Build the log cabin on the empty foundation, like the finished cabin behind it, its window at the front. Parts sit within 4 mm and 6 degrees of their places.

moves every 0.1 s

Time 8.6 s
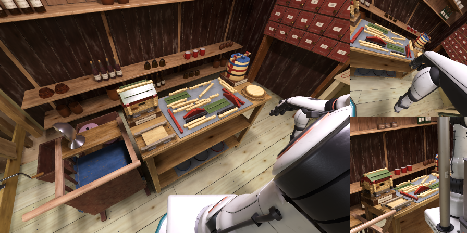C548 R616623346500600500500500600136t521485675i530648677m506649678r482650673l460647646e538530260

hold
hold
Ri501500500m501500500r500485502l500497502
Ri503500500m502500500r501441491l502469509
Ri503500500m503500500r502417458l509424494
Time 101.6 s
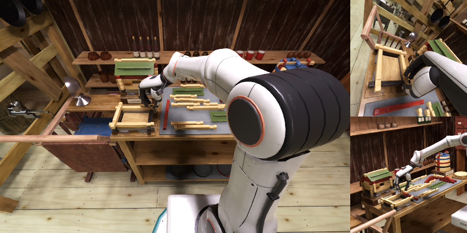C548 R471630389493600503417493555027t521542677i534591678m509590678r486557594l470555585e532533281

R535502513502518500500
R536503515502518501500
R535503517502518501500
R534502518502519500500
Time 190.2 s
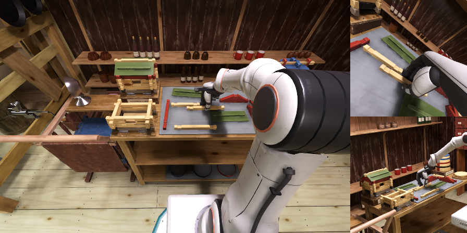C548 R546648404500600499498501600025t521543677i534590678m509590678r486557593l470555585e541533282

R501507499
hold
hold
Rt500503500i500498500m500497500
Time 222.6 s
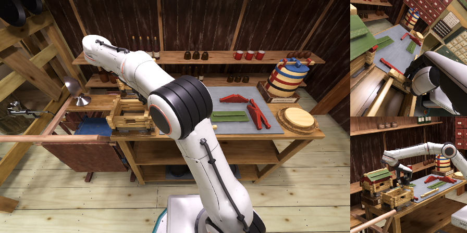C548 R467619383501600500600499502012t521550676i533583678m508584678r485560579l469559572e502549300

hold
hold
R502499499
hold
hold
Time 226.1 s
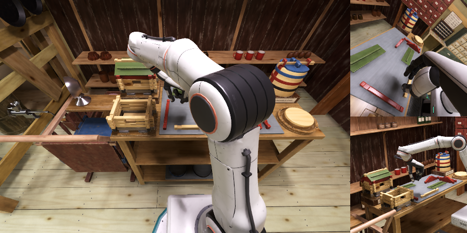C548 R507618387500600500600500501025t521543677i534590678m509589678r486557594l470555585e520538292

R553505505
R553505505500499499500
R553505505
R554506505
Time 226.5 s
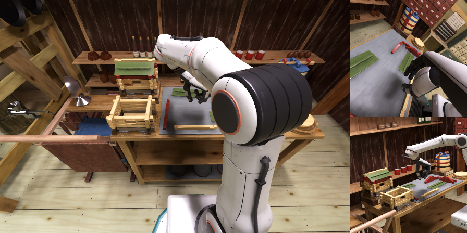C548 R529621389500600499600501503025t521543677i534590678m509589678r486557594l470555585e528535288

R554506505501499499500
R554505505
R554505504
R554506505500499499500
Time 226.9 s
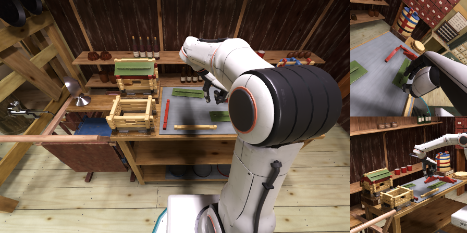C548 R553624391499600499600501504025t521543677i534590678m509589678r486557594l470555585e534534286

R553506505
R552505505
R554505505
R553505505501499499500
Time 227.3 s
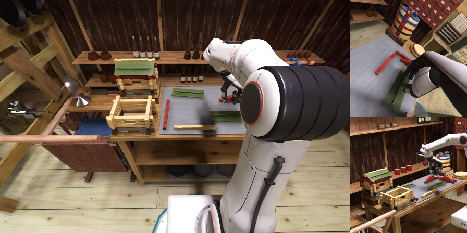C548 R575627393499600499600501505025t521543677i534590678m509589678r486557594l470555585e538534287

R553506505
R553506505
R553506505501499498500
R554506505
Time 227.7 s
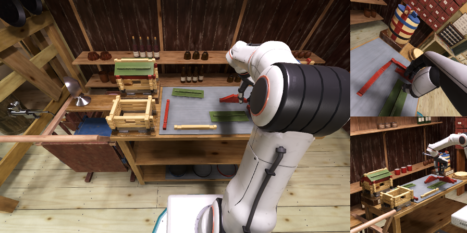C548 R598630395499600499600501507025t521543677i534590678m509589678r486557594l470555585e544536291

R553506506
R550507506
R546511505
R538514503501500499500
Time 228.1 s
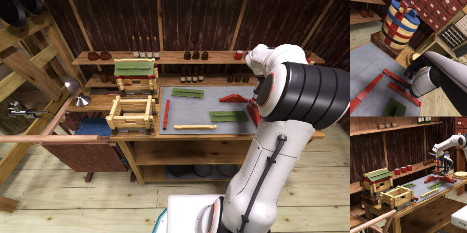C548 R619634397499600499600501507025t521543677i534590678m509589678r486557594l470555585e551539297

R524516502
R512514501
R503508500
R500502500
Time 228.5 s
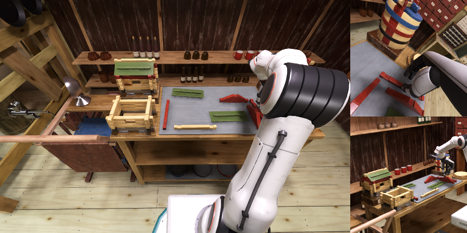C548 R624639398499600499600501507025t521543677i534590678m509589678r486557594l470555585e554542300

hold
hold
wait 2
R499498499
hold
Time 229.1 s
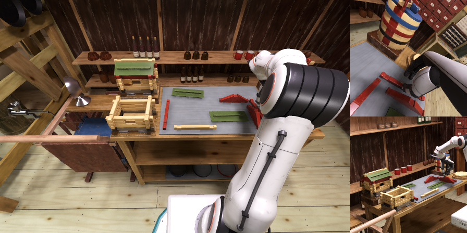C548 R624639398500600500600500507025t521543677i534590678m509589678r486557594l470555585e554542300

R499499499
hold
hold
R499504499
R499509499
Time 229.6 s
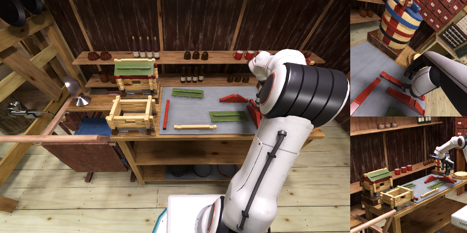C548 R624641398500600500600500507025t521543677i534590678m509589678r486557594l470555585e554542300

R499511499
R500510500
R500508499
R500506499
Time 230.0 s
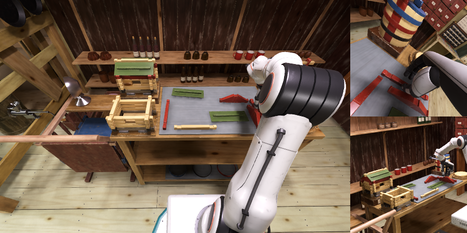C548 R624645398500600500600500507025t521543677i534590678m509589678r486557594l470555585e555542302

R504502499
R508500500
R512499500
R512499500
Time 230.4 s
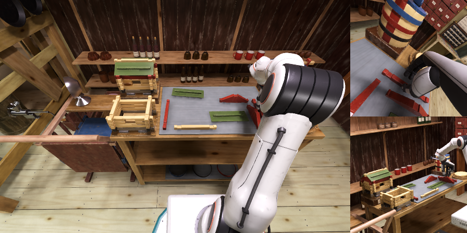C548 R627646399499600500600501507025t521543677i534590678m509589678r486557594l470555585e556543303

R508499499500500500500
R502499499
hold
hold
R500497499
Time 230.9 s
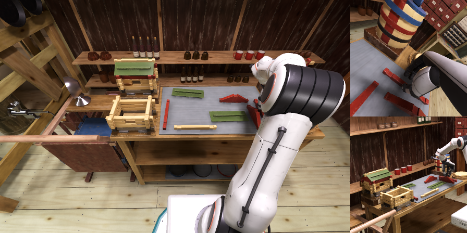C548 R629646399499600499600501507025t521543677i534590678m509589678r486557594l470555585e557544303

R499496499
R494497498500505500500
R490499498500510500500
R492504498500508499500
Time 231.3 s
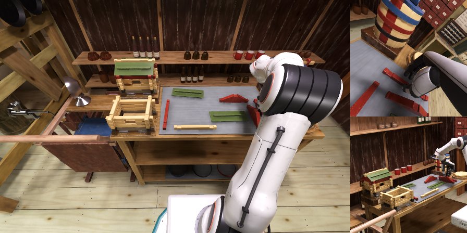C548 R627645398499600500600501499025t521543677i534590678m509589678r486557594l470555585e556544304

R497508499500503500500
R500510499
R500509499
hold
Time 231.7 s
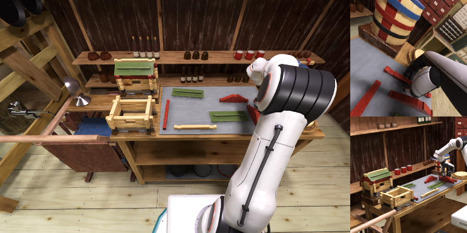C548 R626649398499600500600501497025t521543677i534590678m509589678r486557594l470555585e557545306

R500501499
R500499499
Rt500503500i500497500m500497500
Rt500505500i500495500m500495500
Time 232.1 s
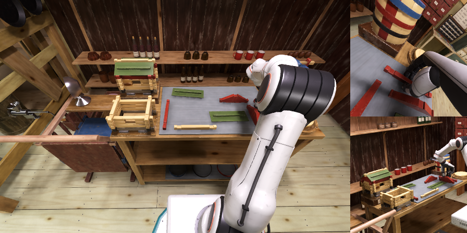C548 R626650398499600500600501497022t522545677i534589678m509588678r486557594l470555585e557545306

Rt500505500i500495500m500495500
Rt500505500i500495500m500495500
Rt500502500i500495500m500499500
Ri500499499m500499499
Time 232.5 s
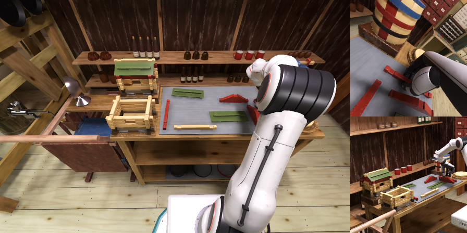C548 R626649398499600500600501497015t522547677i534584679m509584679r486557594l470555585e557545306

Rt500509497i499497498m500496498r500500498l501500498
Rt501516495i499494498m500492497r500500496l501500496
Rt502520493i498491497m500490496r500500496
Rt502518494r500500496l501501496
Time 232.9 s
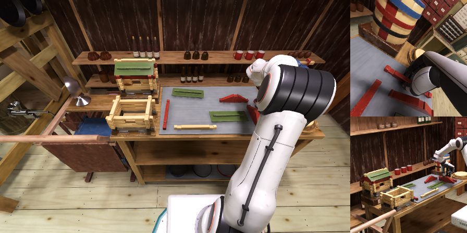C548 R626650398499600500600501497013t522550676i533584678m509584678r486557590l470556581e557545306

Ri498490497r500500496l501501496
Rr500501496
Rr500501496l500501497
Rr500501496l500501497
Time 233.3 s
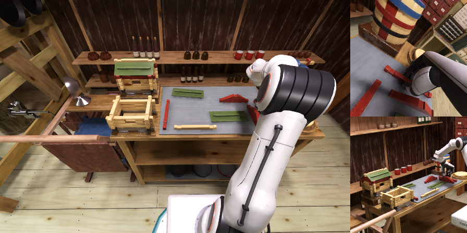C548 R626650398499600500600501497013t522550676i533584678m509584678r486557585l470557577e557545306

hold
R500497499m499490496r499501496l500501497
R500488499
R499477498
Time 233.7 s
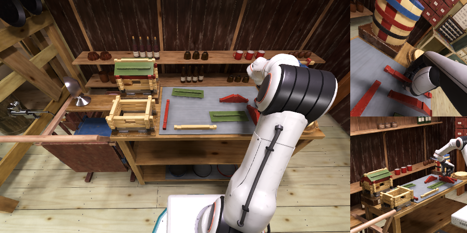C548 R626647398499600500600501497013t522549676i533583678m509583678r486558581l469558573e556545305

R493465497i499491497r500502499l500501499
R486459495
R473462491500498500500
R461470487500496500500r499502499
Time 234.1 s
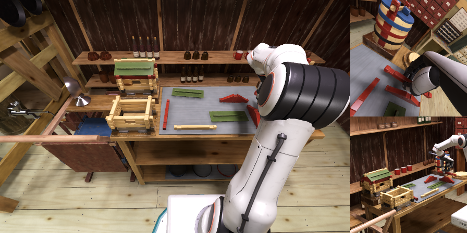C548 R620632396500600500600500498013t522549676i534583678m509583678r486560580l469559573e552540298

R453479485499494500500
R450485484499492500500
R448491483499490501500
R448494483500488501500
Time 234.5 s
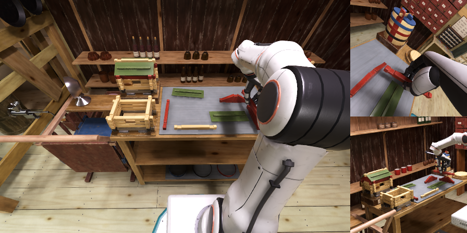C548 R596625389501600500599499512013t522549676i534583678m509583678r485561579l469560572e544534285

R448495484500486501500
R448494484499484501500
R447494485499483502500
R448495486499483502500
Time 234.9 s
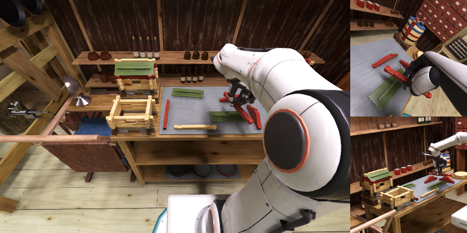C548 R574623383501600500594499535013t522549676i534583678m509583678r485561579l469560572e539531269

R449495486499483501500
R448495486500483501500
R448495487500482502500
R448495488499482502500
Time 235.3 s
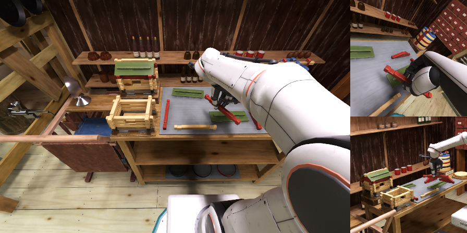C548 R551621378501600500581499558013t522549676i534583678m509583678r485561579l469560572e539530256

R447495489499482502500
R447495489499483502500
R447495489500483502500
R447494490500482502500
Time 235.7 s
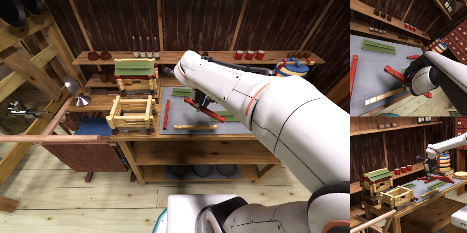C548 R528618373501600500564499577013t522549676i534583678m509583678r485561579l469560572e542531249

R448494491499482502500
R447495492499482501500
R447495493499483501500
R446495493500482502500
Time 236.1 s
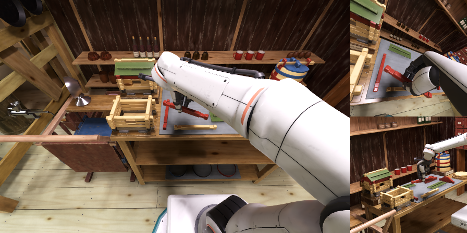C548 R505616370502600500542500591013t522549676i534583678m509583678r485561579l469560572e544531249

R446494494500482502500
R446495494499483502500
R446495495499484502500
R448495496500485502500
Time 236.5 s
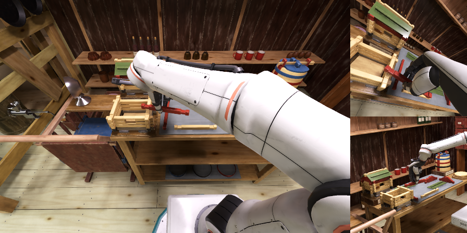C548 R482614368501600500518500598013t522549676i534583678m509583678r485561579l469560572e543530254

R446494496500486502500
R447495496500489502500
R446495496500491502500
R446496496500493502500
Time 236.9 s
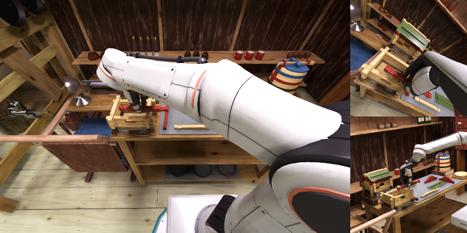C548 R459612366501600500503500600013t522549676i534583678m509583678r485561579l469560572e537530261

R451500497499496501500
R457506498499498501500
R472512499500499502500
R486514499
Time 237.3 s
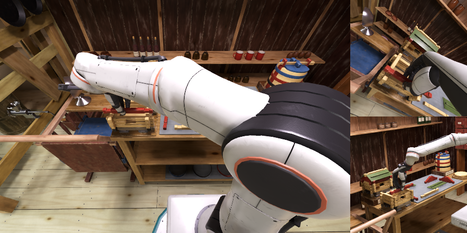C548 R443615365501600499500501600013t522549676i534583678m509583678r485561579l469560572e528531269

R496509499
hold
hold
R501499500
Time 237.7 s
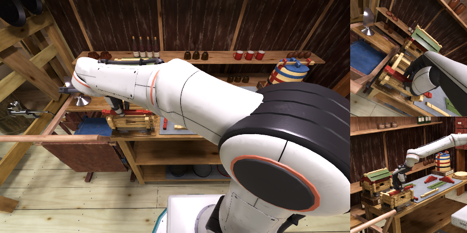C548 R442617365500600500500500600013t522549676i534583678m509583678r485561579l469560572e527531269

hold
hold
R502500500
hold
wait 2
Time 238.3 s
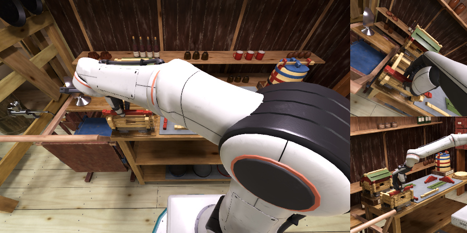C548 R442617366500600500500500600013t522549676i534583678m509583678r485561579l469560572e527531269

R502502500501499500500
R502505500501499499500
R502508500
R502509500
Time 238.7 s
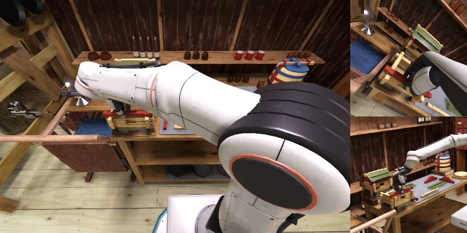C548 R443620366501600500499500600013t522549676i534583678m509583678r485561579l469560572e527531270

R502508500
R501506500
hold
R501500499
